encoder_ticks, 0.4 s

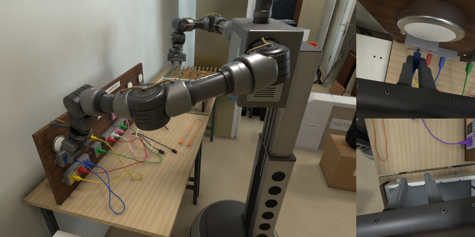R joints 93 79 -92 111 -80 13 40, 402 -469 1101, 4 27 -96, 99 -12 0, 32. L joints 77 28 -82 56 -60 -15 99, 737 292 1015, 41 -8 -91, -20 -98 0, 12. Torso joints 885. Base. Camera 298 962 1572, 6 -87 -49, -100 -6 0
3108,2952,998,3312,1133,2197,2499,32,2928,2372,1110,2684,1363,1875,3176,12,885,0,0,2048

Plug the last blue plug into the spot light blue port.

3107,2945,997,3302,1133,2197,2495,32,2937,2323,1099,2577,1382,1909,3127,0,885,0,0,2049
